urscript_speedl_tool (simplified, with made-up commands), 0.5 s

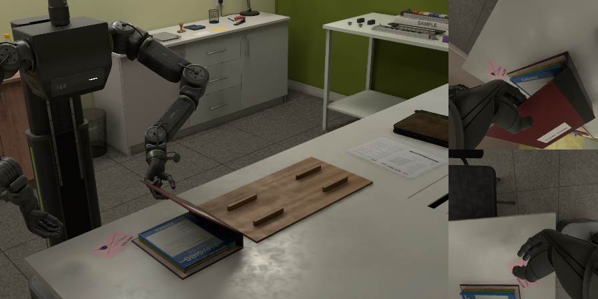R -473 811 1321, 92 38 -13, -37 93 5, 18, tips 12 24 105, 18 54 105, 4 55 105, -11 55 102, -23 57 92. L -186 800 1500, 60 7 -80, 59 -72 38, 18, tips 12 -25 104, 20 -55 106, 5 -55 106, -8 -34 56, -18 -33 50. Base. Camera 920, -1 41 91, 100 3 0

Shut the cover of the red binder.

right: speedl(in_tool([0.000, 0.000, 0.000, 0.00, 0.00, 0.00]), a=5)
right: rq_move(198)
right: set_thumb([0.000, 0.000, 0.000])
right: set_index([0.000, 0.000, 0.000])
right: set_middle([0.000, 0.000, 0.000])
right: set_ring([0.000, 0.000, 0.000])
right: set_little([0.000, 0.000, 0.000])
left: speedl(in_tool([0.011, -0.073, 0.009, 0.21, 0.11, 0.68]), a=5)
left: rq_move(200)
left: set_thumb([0.000, 0.000, 0.000])
left: set_index([0.000, 0.000, 0.000])
left: set_middle([0.000, 0.002, -0.001])
left: set_ring([0.000, 0.000, 0.000])
left: set_little([0.000, 0.000, 0.000])
set_base([0.000, 0.000, 0.000])
